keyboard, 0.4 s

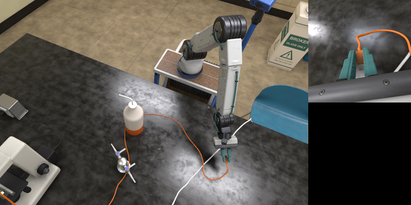R 426 1050 346, 16 67 -72, -98 22 -1, 15. Camera 1910, 3 83 55, 100 -4 0

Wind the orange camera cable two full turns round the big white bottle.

> a131 r9 i4 e11 x15
